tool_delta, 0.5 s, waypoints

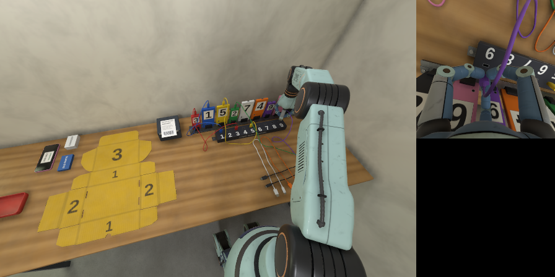R 414 661 616, 5 99 -9, -100 5 -1, 7, tips 0 -11 131, 8 5 130, -12 7 131. Base. Camera 1509, 0 82 58, 100 0 0

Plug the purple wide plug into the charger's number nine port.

R504502516494499548493t500503498i494501498m512494491 B500500500
